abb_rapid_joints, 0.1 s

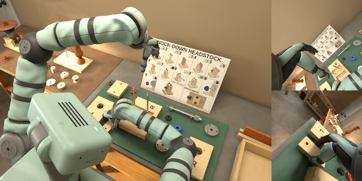R joints 78 16 -68 90 87 -67 22, 402 163 41, 0 0 -100, 11 99 0, 37, tips 12 15 104, 20 65 105, 6 65 105. L joints 146 41 -88 78 139 -107 101, 468 -16 462, 0 0 -100, -100 0 0, 76, tips 13 6 104, 20 -81 106, 5 -84 105. Torso joints 240. Base. Camera -19 -259 908, 57 36 -74, 50 -87 -3
T_ROB_R: MoveAbsJ [77.6,15.6,-68.1,90.0,86.6,-67.1,21.6], vmax, fine, tool0;
T_ROB_R: g_MoveTo 37.0;
T_ROB_R: Set_thumb [12.1,15.2,104.1];
T_ROB_R: Set_index [20.1,64.7,105.0];
T_ROB_R: Set_middle [5.7,65.0,105.0];
T_ROB_L: MoveAbsJ [145.7,40.9,-87.8,77.8,138.5,-106.6,101.4], vmax, fine, tool0;
T_ROB_L: g_MoveTo 75.8;
T_ROB_L: Set_thumb [12.9,5.7,104.4];
T_ROB_L: Set_index [19.8,-81.2,105.5];
T_ROB_L: Set_middle [5.3,-84.3,105.3];
Set_torso [240.3];
Set_base [0.0,0.0,0.0];

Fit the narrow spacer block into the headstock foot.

T_ROB_R: MoveAbsJ [79.7,17.3,-66.0,92.5,89.8,-70.1,23.6], vmax, fine, tool0;
T_ROB_R: g_MoveTo 22.5;
T_ROB_R: Set_thumb [13.6,35.4,99.2];
T_ROB_R: Set_index [18.9,53.4,103.2];
T_ROB_R: Set_middle [5.3,54.4,102.2];
T_ROB_L: g_MoveTo 54.7;
T_ROB_L: Set_thumb [12.9,-7.3,104.4];
T_ROB_L: Set_index [19.8,-70.2,105.5];
T_ROB_L: Set_middle [5.3,-72.3,105.3];
